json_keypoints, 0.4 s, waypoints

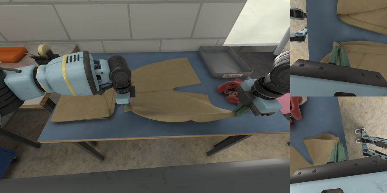R 380 -371 943, 0 0 -100, -100 3 0, 2. L 487 58 876, 1 -1 -100, 100 -2 1, 8. Base. Head -4 52. Camera 177 -5 1330, 62 -4 -79, -7 -100 0
{"right": {"points": [379.8, -371.2, 1062.8, 391.5, -371.4, 942.9, 369.2, -370.8, 942.8]}, "left": {"points": [485.9, 58.9, 996.4, 500.8, 57.6, 876.5, 473.0, 58.3, 876.3]}, "base": [0.0, 0.0, 0.000], "head": [-0.067, 0.905]}

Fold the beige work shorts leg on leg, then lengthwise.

{"right": {"points": [369.0, -369.9, 1108.2, 379.7, -370.3, 988.2, 358.6, -369.7, 988.2]}, "left": {"points": [458.8, 58.8, 1024.5, 468.8, 57.8, 904.5, 448.8, 58.3, 904.5]}, "head": [-0.069, 0.902]}
